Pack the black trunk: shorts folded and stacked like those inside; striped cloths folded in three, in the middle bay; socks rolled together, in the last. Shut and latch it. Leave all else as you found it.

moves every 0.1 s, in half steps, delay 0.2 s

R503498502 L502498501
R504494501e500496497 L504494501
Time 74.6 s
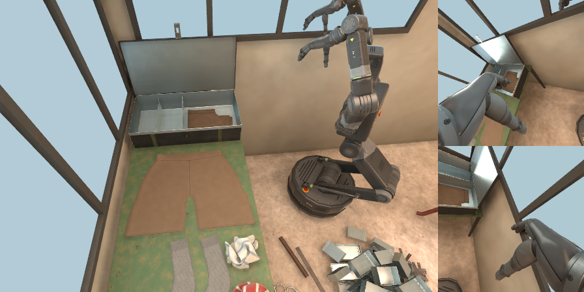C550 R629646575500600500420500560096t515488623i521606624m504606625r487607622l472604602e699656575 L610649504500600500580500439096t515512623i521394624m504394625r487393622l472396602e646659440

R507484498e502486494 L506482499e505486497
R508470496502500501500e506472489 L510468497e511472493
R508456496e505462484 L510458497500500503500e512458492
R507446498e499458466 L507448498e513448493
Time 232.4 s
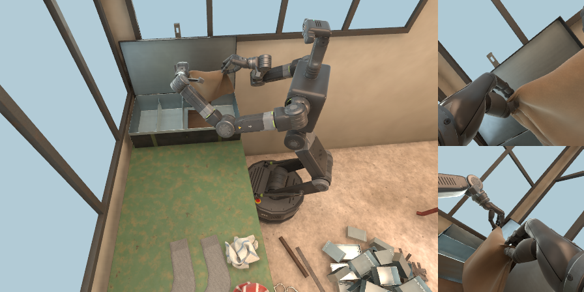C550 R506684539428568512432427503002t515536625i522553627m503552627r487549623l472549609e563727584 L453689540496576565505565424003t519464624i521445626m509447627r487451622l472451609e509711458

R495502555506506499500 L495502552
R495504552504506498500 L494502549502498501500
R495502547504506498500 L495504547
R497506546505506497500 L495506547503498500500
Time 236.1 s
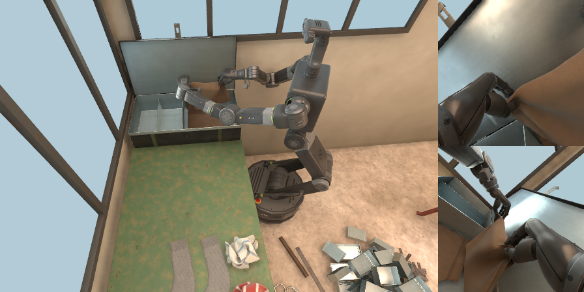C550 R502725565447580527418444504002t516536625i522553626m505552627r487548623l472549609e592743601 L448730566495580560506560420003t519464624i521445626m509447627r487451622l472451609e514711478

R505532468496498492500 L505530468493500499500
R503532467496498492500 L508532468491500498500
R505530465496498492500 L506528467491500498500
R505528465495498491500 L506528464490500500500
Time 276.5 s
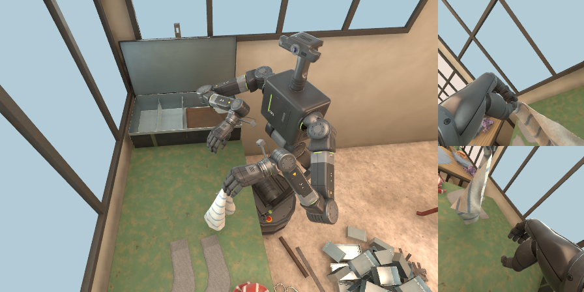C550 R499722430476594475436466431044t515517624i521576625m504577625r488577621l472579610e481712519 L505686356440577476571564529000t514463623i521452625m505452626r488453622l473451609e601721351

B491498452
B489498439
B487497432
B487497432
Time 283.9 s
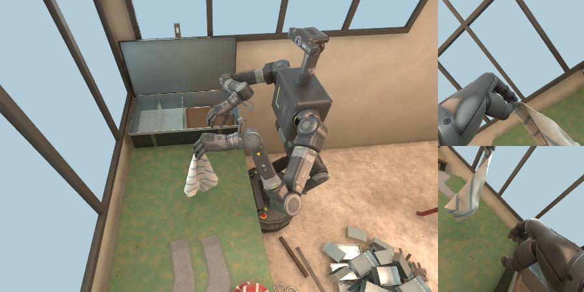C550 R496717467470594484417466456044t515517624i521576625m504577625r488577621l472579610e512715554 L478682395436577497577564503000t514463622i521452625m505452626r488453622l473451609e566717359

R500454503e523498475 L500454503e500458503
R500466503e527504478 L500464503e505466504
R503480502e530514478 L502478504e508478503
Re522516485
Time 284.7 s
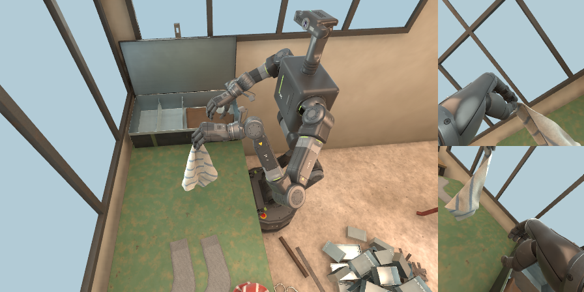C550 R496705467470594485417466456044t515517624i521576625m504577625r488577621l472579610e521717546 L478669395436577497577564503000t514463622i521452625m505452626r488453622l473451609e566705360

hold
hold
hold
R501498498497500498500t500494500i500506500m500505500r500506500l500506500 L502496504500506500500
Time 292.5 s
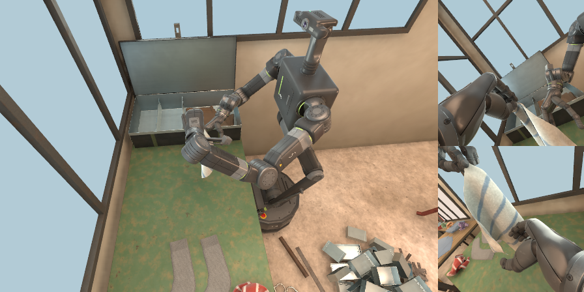C550 R493711427516549414402500481056t515513624i521583625m504585625r488584621l473585610e532730537 L478663416492577563510564424000t514462622i521452625m505452626r488453622l473451609e539691375

R507516475498502499500i500501500
R504506488
hold
hold
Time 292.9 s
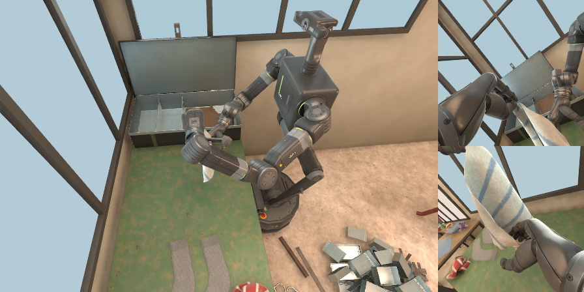C550 R495716419515547413401500483057t515511624i521583625m504583626r488583621l473585609e535732531 L478663416492577563510564424000t514462622i521452625m505452626r488453622l473451609e539691375

hold
hold
hold
R503496502
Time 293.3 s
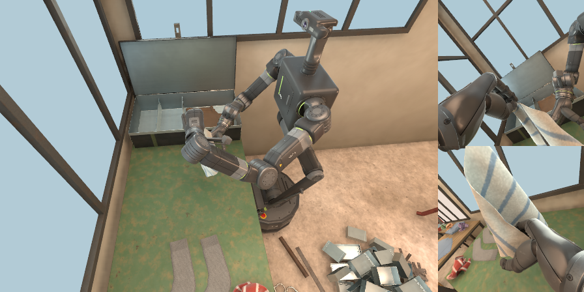C550 R495716418515547413401500483057t515511624i521583625m504583626r488583621l473585609e535732530 L478663416492577563510564424000t514462622i521452625m505452626r488453622l473451609e539691375

hold
hold
hold
hold
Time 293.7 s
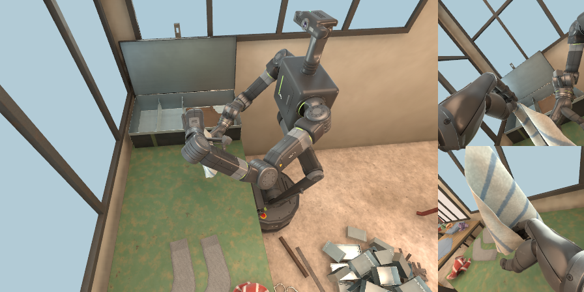C550 R495716418515547413401500483057t515511624i521583625m504583626r488583621l473585609e535732530 L478663416492577564510564424000t514462622i521452625m505452626r488453622l473451609e539691375

hold
hold
hold
hold
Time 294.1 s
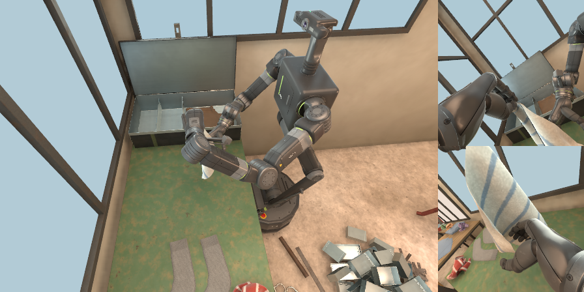C550 R495716419515547413401500483057t515511624i521583625m504583626r488583621l473585609e535732530 L478663416492577563510564424000t514462622i521452625m505452626r488453622l473451609e539691375

hold
hold
Rt500502500i500498500m500498500r500498500l500496500
Rt500505500i500495500m500495500r500495500l500493500
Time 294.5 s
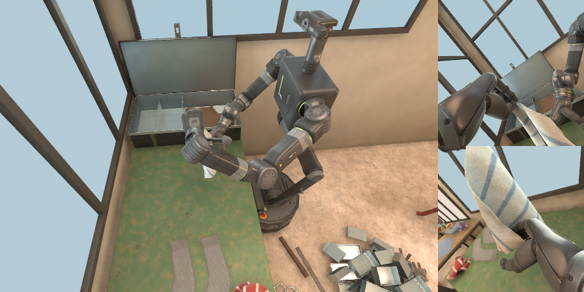C550 R495716418515547413401500483057t515511624i521583625m504583626r488583621l473585609e535732530 L478663416492577563510564424000t514462622i521452625m505452626r488453622l473451609e539691375

Rt500505500i500495500m500495500l500493500
Rt500505500i500495500m500495500r500495500l500493500
Rt500504500i500495500m500494500r500495500l500493500
Rt500504500i500495500m500495500r500495500l500494500
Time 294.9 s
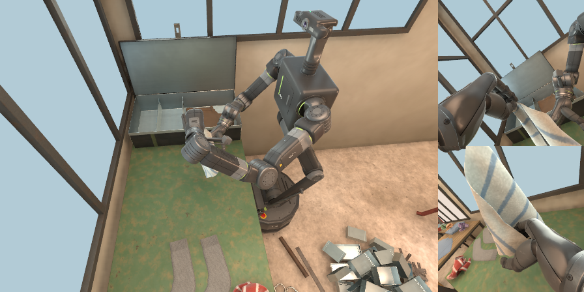C550 R495716419515547413401500483049t515515624i521579625m504579626r488579621l472579609e535732530 L478663416492577563510564424000t514462622i521452625m505452626r488453622l473451609e539691375

Rt500504500i500495500m500494500r500495500l500494500
Rt500504500i500495500m500494500r500495500l500495500
Rt500504500i500495500m500494500r500495500l500495500
Rt500504500i500495500m500494500r500495500l500495500
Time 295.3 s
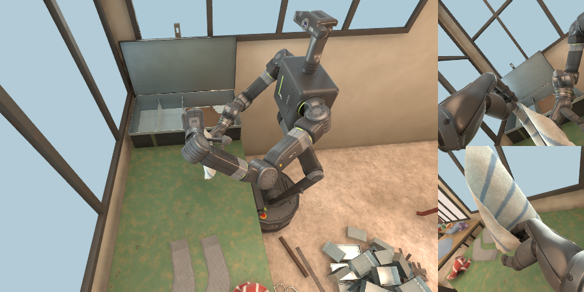C550 R495716419515547413401500483038t515520624i521573625m504572626r488573621l472570609e535732530 L478663416492577563510564424000t514462622i521452625m505452626r488453622l473451609e539691375

Rt500505500i500495500m500494500r500495500l500495500
Rt500505500i500495500m500494500r500495500l500496500
Rt500505500i500495500m500494500r499495500l500496500
Rt500505500i500495500m500494500r499495500l500496500
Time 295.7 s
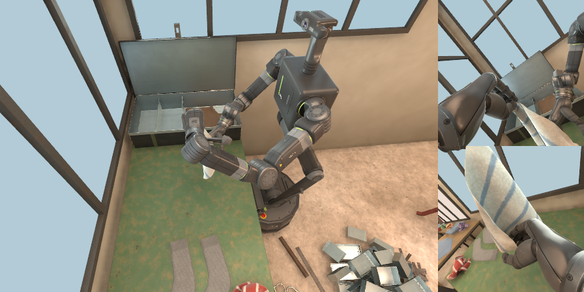C550 R495716419515547413401500483026t515525624i521566625m504564626r488566622l472564609e535732530 L478663416492577563510564424000t514462622i521452625m505452626r488453622l473451609e539691375

Rt499505500i500495500m500494500r500495500l500496500
Rt499505500i500495500m500494500r500495500l500496500
Rt500505500i500494500m500494500r500495500l500496500
Rt500505500i500494500m500494500r500495500l501496500
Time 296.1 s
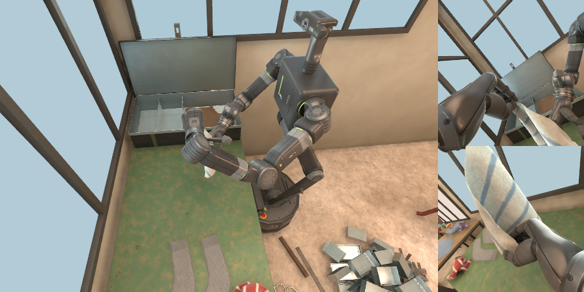C550 R495716419515547413401500483012t515531625i521560626m504556626r487560622l472559609e535732530 L478663416492577563510564424000t514462622i521452625m505452626r488453622l473451609e539691375

Rt500506500i500494500m500494500r500495500l501495500
Rt500506500i500494499m500496499r500495500l500495500
Rt500507499i500493498r500495500l500496500
Rt500509498i500495498m500497498r500495500
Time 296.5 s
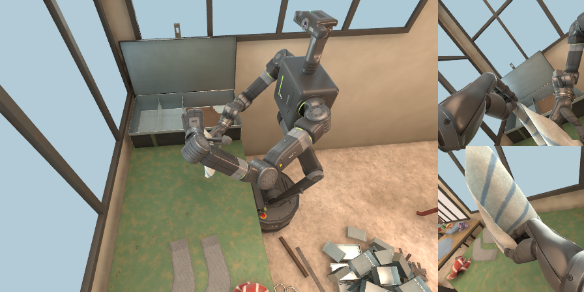C550 R495716419515547413401500483000t515536625i521554626m504549626r487553622l473553609e535732530 L478663416492577563510564424000t514462622i521452625m505452626r488453622l473451609e539691375

Rt502522492i499488496m501492496
Rt504535483i498481491m502488493
Rt506541477i497477489m502485492
Rt506541477i497477488
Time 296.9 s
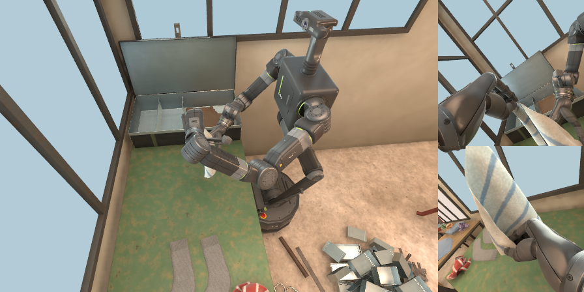C550 R495716419515547413401500483000t515537625i522552626m503550627r487547622l472549609e535732530 L478663416492577563510564424000t514462622i521452625m505452626r488453622l473451609e539691375

hold
hold
Rt506537479i497478489
hold
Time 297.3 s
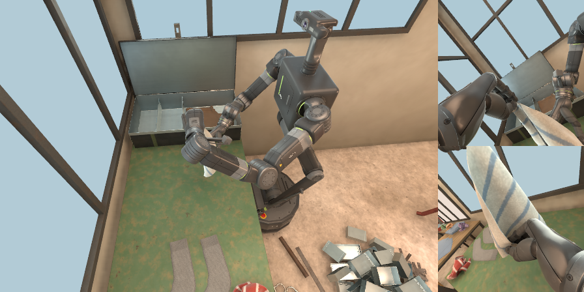C550 R495716419515547413401500483000t514542624i522551626m504550627r487547622l472549609e535732530 L478663416492577563510564424000t514462622i521452625m505452626r488453622l473451609e539691375

hold
hold
hold
hold
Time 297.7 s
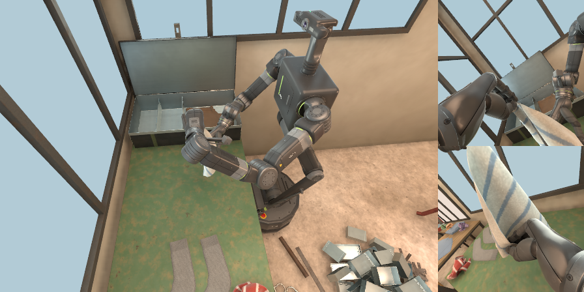C550 R495716419515547413401500483000t514542624i521551626m504550627r487547622l472549609e535732530 L478663416492577563510564424000t514462622i521452625m505452626r488453622l473451609e539691375

hold
hold
R499482517505500504500 L504504488500494497500
R494464533511498509500 L506512469498486493500
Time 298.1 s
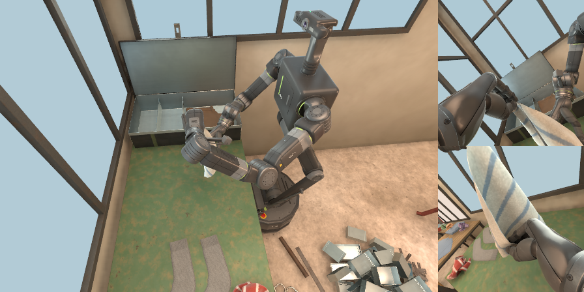C550 R495716419515547413401500483000t514542624i521551626m504550627r487547622l472549609e535732530 L478663416492577563510564424000t514462622i521452625m505452626r488453622l473451609e539691375

R490442551519496515500 L510520446494478488500
R487430561525496520500 L511526435492474484500
R487424564527496521500 L511528432492472481500
R487424558527494521500e432416538 L510530439493470479500
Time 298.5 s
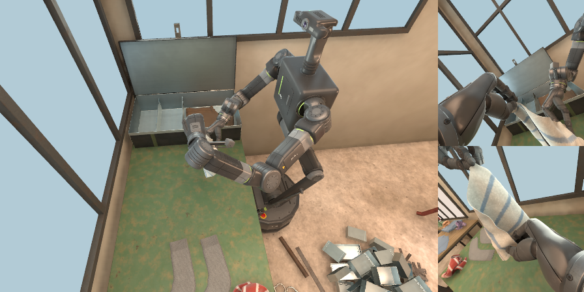C550 R494711424513554417402496482000t514542624i521551626m504550627r487547622l472549609e530728534 L479666410490578561520562424000t514462622i521452625m505452626r488453622l473451609e543692371

R488430547528494520500e430400536 L509528451493470479500
R489432540529496521500e441402522 L507528462494470482500
R490436525527496521500e456418501 L507526475495472481500
R493440512524496521500 L506526487499474479500
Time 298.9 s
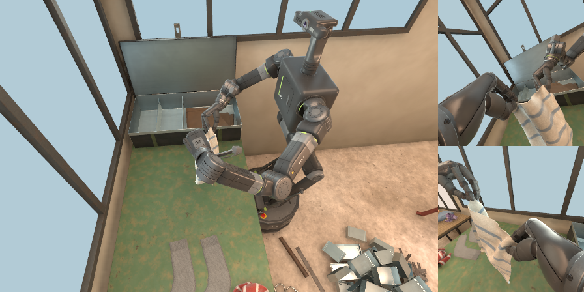C550 R490697436507570429404486477000t514542624i521551626m504550627r487547622l472549609e517712541 L481673396489582556544554428000t514462622i521452625m505452626r488453622l473451609e552694364

R493442502519498521500 L504528495506476477500
R496444499516500518500 L504526501511478476500
R494446498513500518500 L505528504514480473500
R493446499513500518500 L506528505514480473500
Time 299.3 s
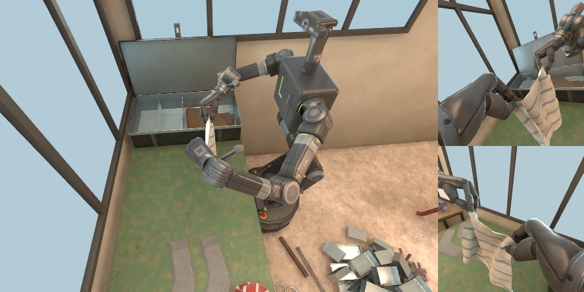C550 R488685440497582443407476471000t514542624i521551626m504550627r487547622l472549609e509697540 L481679392492584554564546438000t514462622i521452625m505452626r488453622l473451609e559696360

R492450497512502520500 L509526507516480474500
R494452495514502521500 L512524507514480476500
R494454495515502520500 L514526508514480476500
R495452493513500518500 L514526511516480474500e537510489
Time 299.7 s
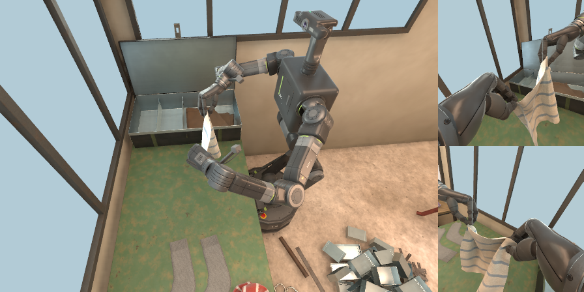C550 R486675439485586451411467469000t514543624i521551626m504550627r487547622l472549609e506687536 L483685393499579561580538453000t514461622i521452625m505452626r488453622l473451609e564700358

R493456492513500518500 L516526515516480474500
R493458489512500520500 L516524518516480474500
R493462487512502520500 L517524524516482474500
R493464487512502520500 L517522524516482474500
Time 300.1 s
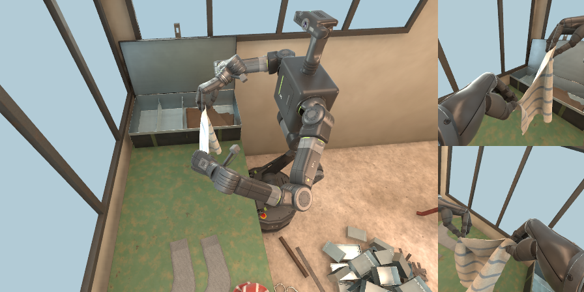C550 R483666437473588460416459465000t514543624i521551626m504550627r487547622l472549609e505676531 L485690395503572570591526469000t514461622i521452625m505452626r488453622l473451609e572702356

R496472486512500517500 L515518522512484479500
R497480490508500512500 L512512517507488485500
L507506513503494492500
hold
